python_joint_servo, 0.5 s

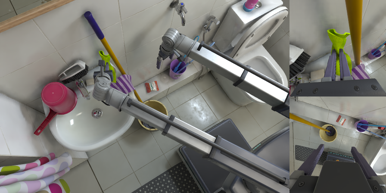R joints -28 163 206 0 -90 18, 731 189 895, 0 0 -100, 17 -98 0, 80. L joints 32 158 165 46 -65 112, 829 480 983, 71 -32 -63, -42 -91 0, 8. Torso joints 644. Camera 357 555 1930, 24 -16 -96, -50 -86 2
right.servo_j([-0.483, 0.163, 0.206, 0.002, -1.568, 0.309])
right.gripper.move(0.080)
left.servo_j([0.564, 0.158, 0.165, 0.803, -1.133, 1.960])
left.gripper.move(0.008)
torso.move(0.644)

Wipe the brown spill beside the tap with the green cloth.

left.servo_j([0.564, 0.157, 0.164, 0.803, -1.129, 1.962])
left.gripper.move(0.005)
